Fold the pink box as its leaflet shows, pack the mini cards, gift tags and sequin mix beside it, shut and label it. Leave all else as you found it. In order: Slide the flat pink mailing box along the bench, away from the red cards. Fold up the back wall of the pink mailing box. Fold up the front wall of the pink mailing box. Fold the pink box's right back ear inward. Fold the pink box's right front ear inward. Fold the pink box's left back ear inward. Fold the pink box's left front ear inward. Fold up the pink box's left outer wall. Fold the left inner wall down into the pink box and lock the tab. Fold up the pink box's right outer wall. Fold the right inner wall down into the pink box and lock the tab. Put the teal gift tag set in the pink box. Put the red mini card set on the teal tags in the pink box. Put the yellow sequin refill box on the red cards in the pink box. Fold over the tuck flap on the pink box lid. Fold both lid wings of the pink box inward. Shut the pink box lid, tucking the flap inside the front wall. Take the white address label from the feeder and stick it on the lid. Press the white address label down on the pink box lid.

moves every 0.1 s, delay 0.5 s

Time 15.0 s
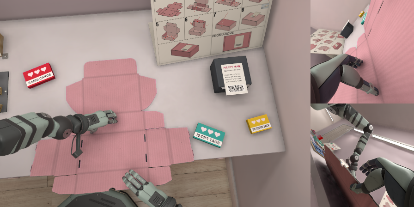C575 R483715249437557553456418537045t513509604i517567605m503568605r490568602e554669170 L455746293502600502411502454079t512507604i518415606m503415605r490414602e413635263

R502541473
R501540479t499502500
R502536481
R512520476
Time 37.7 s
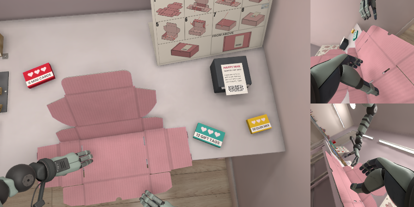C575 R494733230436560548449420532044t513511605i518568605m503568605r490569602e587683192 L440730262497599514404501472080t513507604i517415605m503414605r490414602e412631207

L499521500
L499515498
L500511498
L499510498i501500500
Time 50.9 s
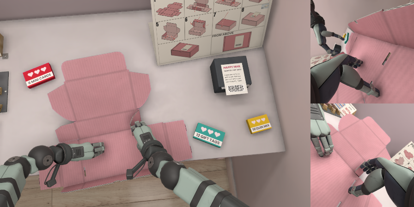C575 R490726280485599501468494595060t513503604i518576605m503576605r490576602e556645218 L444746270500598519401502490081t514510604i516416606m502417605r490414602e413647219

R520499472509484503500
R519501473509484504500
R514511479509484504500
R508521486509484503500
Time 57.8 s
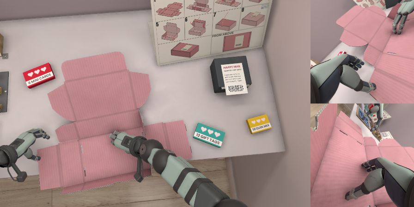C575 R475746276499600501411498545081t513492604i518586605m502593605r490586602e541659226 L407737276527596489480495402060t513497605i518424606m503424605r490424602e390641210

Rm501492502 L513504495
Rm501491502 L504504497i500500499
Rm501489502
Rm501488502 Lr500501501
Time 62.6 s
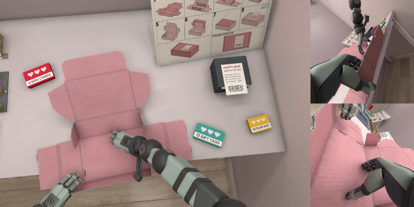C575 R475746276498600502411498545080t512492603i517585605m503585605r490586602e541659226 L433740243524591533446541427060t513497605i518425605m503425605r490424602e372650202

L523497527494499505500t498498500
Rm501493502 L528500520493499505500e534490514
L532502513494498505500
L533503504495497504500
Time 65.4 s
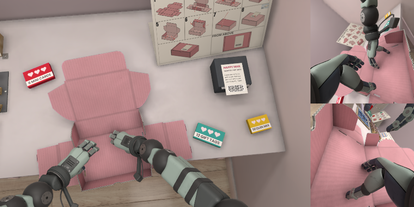C575 R475746276498600502411498545080t513493604i517585605m504586605r490586602e541659226 L449718264512598517444521420059t513496604i518425605m503425605r490424602e400622202

L469514527498503498500
L480528522499502498500
Rm500494501 L492532513
L500521500
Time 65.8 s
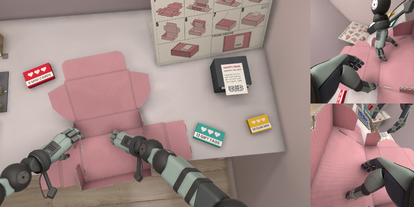C575 R475746276498600502411498545080t513493604i517585605m504586605r490586602e541659226 L434719276518598512441521422059t513496604i518425605m503425605r490424602e390630204

L504507489
L505498483
L505497481
L504499480
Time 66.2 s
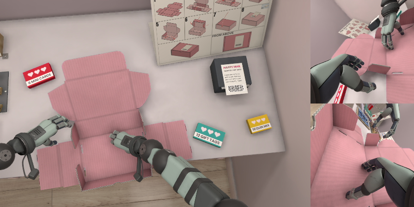C575 R475746276498600502411498545080t513493604i517585605m504585605r490586602e541659226 L424729285521597509439521423059t513496604i518425605m503425605r490424602e387643209

L505501480e493494493
L505503480i500501500
Rm501495502 L505505481
L504507481
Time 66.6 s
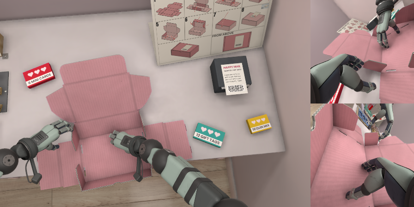C575 R475746276498600502411498545080t512493604i517585605m503585605r490586602e541659226 L426730279521597510440521423059t513496604i518424605m503425605r490424602e386640207

L503506488
L500501500i500502500
L498497512
L497495517i500502501
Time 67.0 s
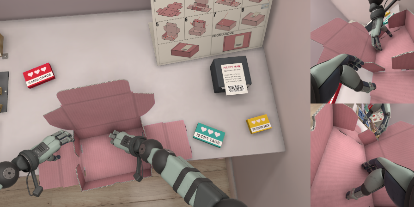C575 R475746276498600502411498545080t512493604i517585605m503585605r490586602e541659226 L427730270521597510440522423060t513496604i518423605m503425605r490424602e383638204

L497496519
L497496519
L498492515
L499481508
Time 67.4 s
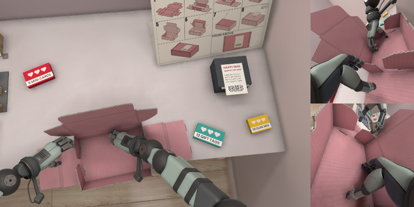C575 R475746276498600502411498545080t512493604i517585605m503586605r490586602e541659226 L427731269521597510439521423059t513496604i518424605m503425605r490424602e383638204

L496472496503500499500t500496500i500501499m500503500r500503500
L489470481509498496500t500494500i500504499m500505500r500505500
L484479470513497492500i500503499m500505500r500505500
L483496463515497491500t499495500i500505500m500505500r500505500
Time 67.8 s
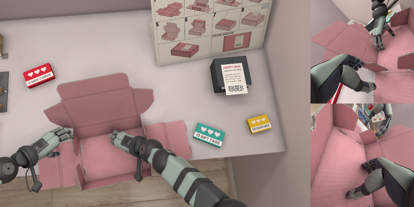C575 R475746276498600502411498545080t513493604i517585605m503586605r490586602e541658226 L426728276521597510439521423059t513496604i518425606m503425605r490424602e384639206

L486510461515497492500t500496500m500501500
L490518461514497492500t500486499i500509500m500504500
Rt501504501 L492522463514498492500t500500501i500501500m500501500r500501500
L491524462515497491500t500502500m500502500
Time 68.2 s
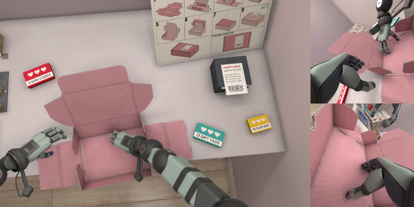C575 R475746276498600502411498545080t513493604i517585605m503586605r490586602e541658226 L422717270527594521443533425050t513492604i518429605m503429605r490428602e376633196

L490523463515497492500
Rm501495502 L490523462515497492500
L492523467514498493500
L494525477512498494500
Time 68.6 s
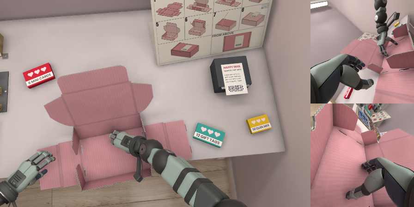C575 R475746276498600502411498545080t512493604i517585605m503586605r490586602e541659226 L417723254536583542451555432037t513483604i518435605m503432605r490431602e361645185

L497527484511498494500
L499532491508498496500e510547509
L502537498503499498500e511543505
L503531501e509530503
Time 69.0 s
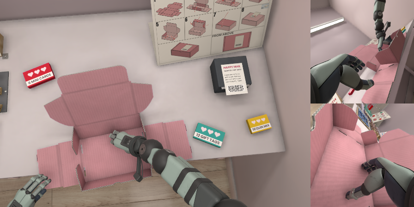C575 R475746276498600502411498545080t512493604i517585605m503585605r490586602e541659226 L413732239543567560462574444043t513488604i518432605m503433605r490432602e352667177

L502515501e504514500
hold
hold
hold
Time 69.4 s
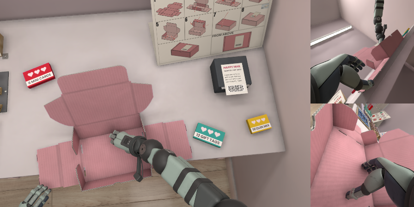C575 R475746276498600502411498545080t513493604i517585605m504585605r490586602e541659226 L412745236545557569468582453043t513489604i518432605m503433605r490432602e355687179

Rm501496502
L501500500
hold
L501500499
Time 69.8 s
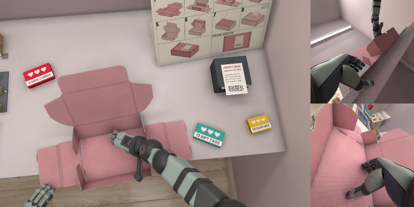C575 R475746276498600502411498545080t513493604i517585605m504585605r490586602e541659226 L412749236545557569468582452043t513489604i518432605m503433605r490432602e356690179

Rm500496501
L501500500
hold
L500500509
L497500521e500501499
L496499527e499502496
L495499523e499500498
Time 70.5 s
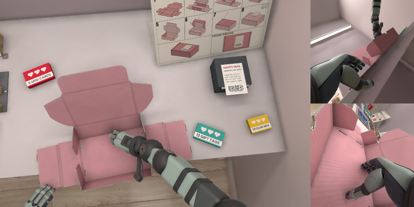C575 R475746276498600502411498545080t512493604i517585605m503585605r490586602e541659226 L412749236545557568468582452043t513489604i518432605m503433605r490432602e356690179

Rm501497502 L498492514501501501500
L499482506502503503500
L501477499503505506500t500496500i500504500m500504500r500504500
L503477497505506508500t499500500i500505500m500505500r500505500
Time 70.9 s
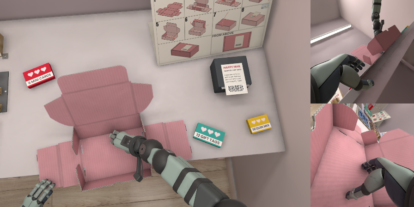C575 R475746276498600502411498545080t512493604i517585605m503585605r490586602e541659226 L411749243545557569468582452043t513489604i518432605m503433605r490432602e356690179

L505478499506508510500i500505500m500505500r500505500
L507477503507510512500t500501500i500505500m500505500r500505500
L509477506508510512500i500505500m500505500r500505500
L510478506507510512500i500505500m500505500r500505500
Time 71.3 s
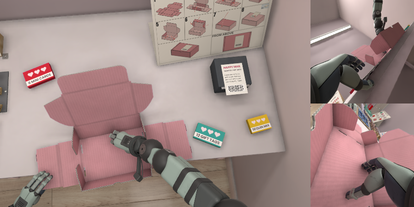C575 R475746276498600502411498545080t513493604i517585605m504585605r490586602e541659226 L410744246545557568465582455043t513489604i518432605m503433605r490432602e355688178

L510481508507510511500i500505500m500505500r500505500
L510483511507509511500i500504500m500505500r500505500
L508488510504506508500i500505500m500505500r500505500
L505492508502503503500i500505500m500505500r500505500
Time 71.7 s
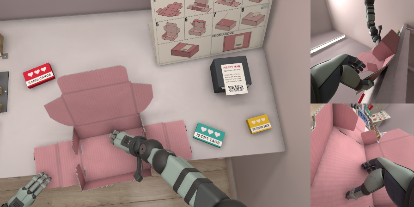C575 R475746276498600502411498545080t513493604i517585605m504586605r490586602e541659226 L413733247545557569445578471037t513489604i518440605m503440605r490439602e351676174

L502497504i500505500m500506500r500505500
Rm500497501 L500500502i500505500m500506500r500505500
L499502501i500505500m500506500r500505500
L499502500i500505500m500506500r500505500
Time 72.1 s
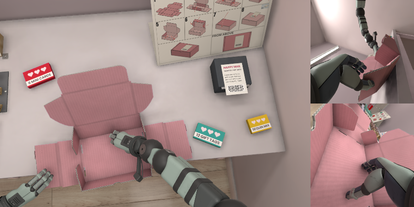C575 R475746276498600502411498545080t513493604i517585605m504586605r490586602e541659226 L416726250545558568431571485032t513490604i518445605m504446605r490445602e351670174

L499502500i500505500m500505500r500505500
L499502500i500505500r500505500
Lt500493500i500501499m500501499r500506500
L500500500t500486498i499504497m500502498r500505500
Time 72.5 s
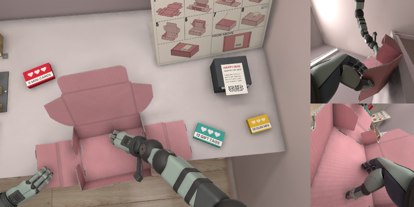C575 R475746276498600502411498545080t512493604i517585605m503586605r490586602e541659226 L416726251545557568431571486025t513490604i518451605m504453606r490451602e351670175

Lt501479496i499506496m500503497
Lt501479495i499507496m500504497
Li500505498m500503499
Rm501497502 Lt501488497i500507499m500505499r500502500
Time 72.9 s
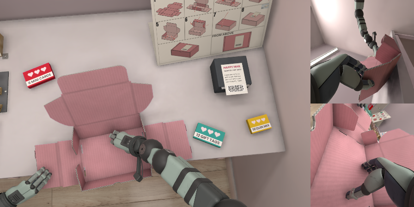C575 R475746276499600502411498545080t512493604i517585605m503586605r490586602e541659226 L416726251545557568431571486019t513489605i518457605m504458605r490457602e351671175

Lm501506499r501504498
L503499501499500505500t501487497i499509498m501507499e497496496
L507498503497500511500t501485495i498509496
L509497503496500515500t502483495r500501499
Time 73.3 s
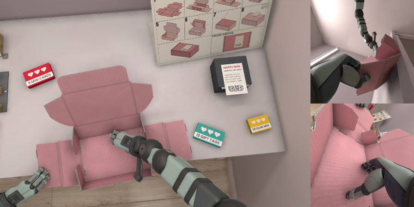C575 R475746276499600502411498545080t512493604i517585605m503586605r490586602e541659226 L415726251545557568431571486000t513473602i517461602m503460603r490460602e351671175

L509498503496500516500r500499500
L509499503496500516500
L509500503496500517500t502482494r500501500
L509502503496500517500
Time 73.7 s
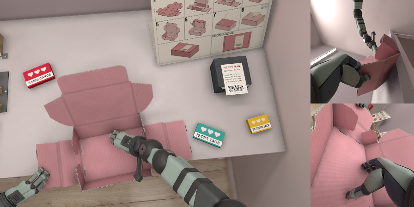C575 R475746276498600502411498545080t513493604i517585605m503586605r490586602e541659226 L416726251543560568428568485000t513474603i518464603m504463604r490462601e351670174

L507505503497500516500
L507507502497500515500
Rt502504500 L506509502496500515500
L507509503496500515500
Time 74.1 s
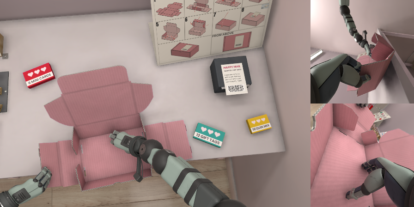C575 R475746276498600502411498545080t512493604i517585605m503586605r490586602e541659226 L419725252525573564413546482000t513474604i519464603m504464605r490462601e351661173

L507509503497500515500e514485520
L508510503497500515500e516487521
Rt501504501 L509511503497500514500e519486524
L509512503497500513500
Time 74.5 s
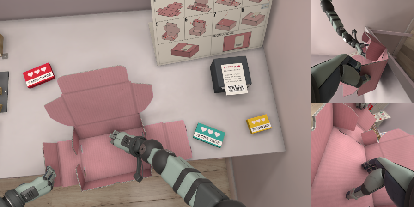C575 R475746276498600502411498545080t512493604i517585605m503586605r490586602e541659226 L420727252508579560405525481000t513474604i519464603m504464605r490462602e354653178

L510512504497500513500i497508496m500505497
L510513504497500512500
L509513503498499511500
L506510503499499507500
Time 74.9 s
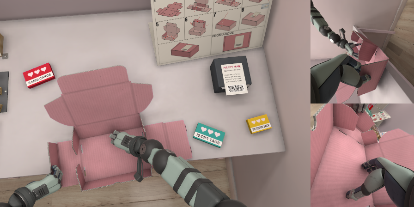C575 R475746276499600502411498545080t513494603i517585605m504587605r490586602e541659226 L423731253491582557402503480000t514474604i519464603m504463605r490462602e361647187

L502508502499500503500
Rm500495501 L499502502
L499494502
L502488502t504482494m502506496
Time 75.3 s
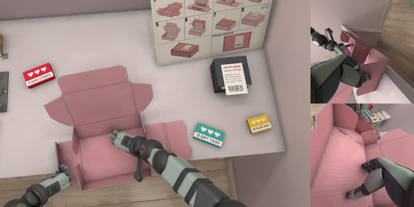C575 R475746276498600502411498545080t513494603i517585605m503586605r490586602e541659227 L426735253477581554403486480000t513475604i518465603m503464605r490462602e371642197

L505484502
L507484503
L509484503
L512484504
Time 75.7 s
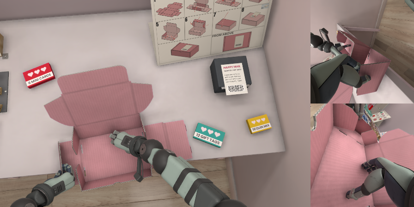C575 R475746276499600502411498545080t513493603i517585605m503586605r490586602e541659227 L427735253475581554404483480000t513475604i518465603m503463605r490461602e373640198

L516485505
L519487505
L521488506
Rm501495502 L523491506
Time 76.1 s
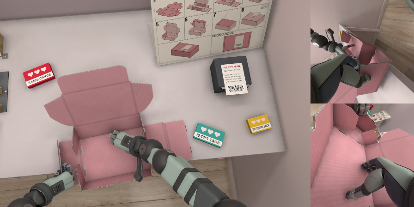C575 R475746276499600502411498545080t513493603i517585605m503586605r490586602e541659226 L429728254475581554404483480000t513475604i518465603m503464605r490461602e375635196

L524494507t504483495
L515496505t502491498i499503498m501503498r500502499
L500497502t501499500i500499500m500501500r500501500
L489499500t501500500m500499500r500500499e486505493
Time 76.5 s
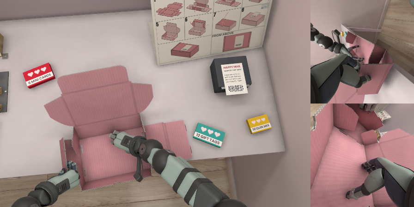C575 R475746276499600502411498545079t513494604i517585605m503586605r490586602e541659226 L436722255474581553404482480000t513476604i518465603m503463605r489460603e381630198

Rt501503500m501494501 L484500498500500498500i500499501r500499500
Rm500493501 L482502497500500497500t500500499i500499501m500498500
L482504497501500496500i501498501m500498500r500498500
L482504496501500495500t500504499i501495501m499494500r501494500
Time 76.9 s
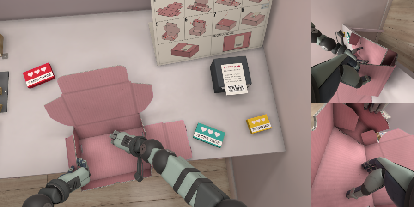C575 R475746276499600501411498545079t513494604i517585605m504587605r490586602e541659226 L441720256474581553404482480000t512477604i518466603m502463605r489459603e386628200

L482503496501500494500t500504500i501489502m500491500r500492500
Rm500493502 L484498497502500494500t500502501i501490502m500493500r500494500
L488491498501500494500t500503501i501485501m500490501r500492500
L492482498501500495500t500505500i500484500m501488500r500492499
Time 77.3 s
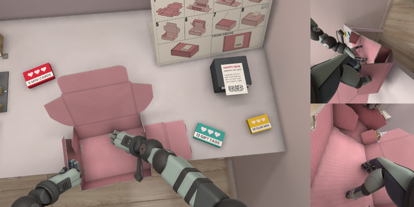C575 R475746276499600501411498545080t513494603i517585605m504586605r490586602e541659226 L434721255477581554403486480004t513478604i518464603m502461605r489458603e377631195

L495475499501500496500t500507500i500484499m501487500r501492499
L497479499500500497500t500510500i499485500m501487500r500491500
L499491500t500510500i499487500m500489500r500489500
Lt500506500r500490500
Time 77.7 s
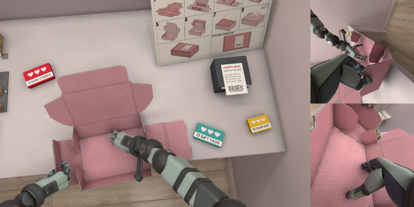C575 R475746276499600502411498545080t513493603i517585605m503586605r490586602e541659226 L428720254485582556402495480016t513482604i519456606m502452605r489450603e367636188

Lt500502500m500496500r500493500
Rt501505501m501493502 Lt500495500i500501500m501500500r500499500
L493500496498498497500t500492500i500504500m500503500r500503500
L481499491493494494500r500503500
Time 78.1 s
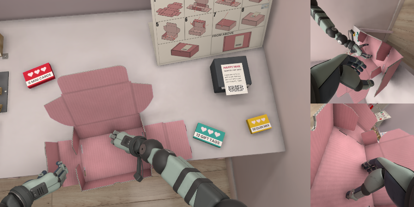C575 R475746276499600502411498545080t513493603i517585605m503586605r490586602e541659226 L426712253488582556402500480043t512492604i518437606m503436605r490439602e364634181

L473500488490491491500t500498500i500501500m500500501
Rm500493502 L471502487489490490500t501490499i500505499m500503499
L472507488489490491500t500499500i500501500m500501500e482520477
Rt501505501 L474512491489491491500t500496500i500502500m500502500
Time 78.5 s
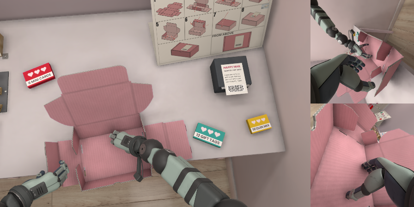C575 R475746276498600502411498545080t513493603i517585605m504586605r490586602e541659226 L425712253489583555402501479044t512491604i518434605m503434605r490434602e363635180

L478518494489491491500t500502500i500498500m500500501
L482524495489491491500t500501500
L489528497489490491500
Rt501504500 L496530499489490490500
